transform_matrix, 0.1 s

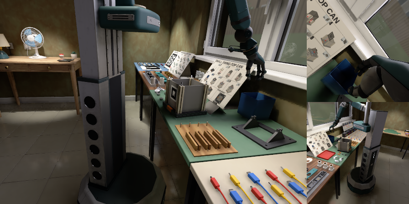R 655 218 930, 7 -13 -99, 86 50 0, 43, tips 15 18 124, 24 76 125, 7 76 125. Base. Camera 378 -736 1095, -25 90 -36, 96 28 5
matrix: -0.499 0.864 0.068 0.655 0.855 0.504 -0.125 0.218 -0.143 -0.004 -0.990 0.930; gripper: 0.043; thumb: 0.015 0.018 0.124; index: 0.024 0.076 0.125; middle: 0.007 0.076 0.125
base: 0.000 0.000 0.000

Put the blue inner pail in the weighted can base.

matrix: -0.491 0.869 0.063 0.678 0.861 0.495 -0.116 0.228 -0.132 -0.003 -0.991 0.901
base: 0.000 0.000 0.001
